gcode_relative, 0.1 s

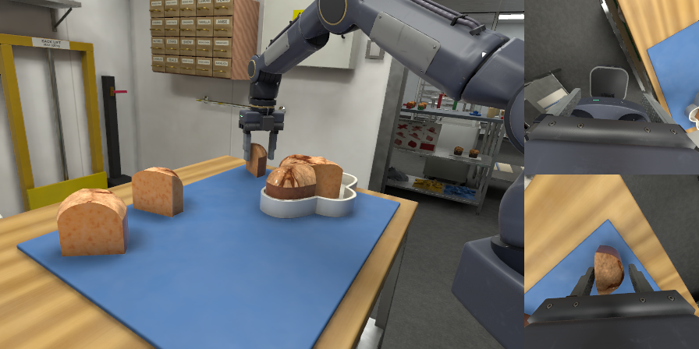R 192 -775 57, 0 0 -100, -100 -1 0, 60. L 349 -9 317, 0 0 -100, 0 -100 0, 110. Base. Camera 534 0 281, -39 -86 -31, -92 39 7

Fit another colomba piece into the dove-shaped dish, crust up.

T1 G91 G1 X-0.4 Y-0.6 Z-0.3 A0.0 B0.0 C0.0 S37.2
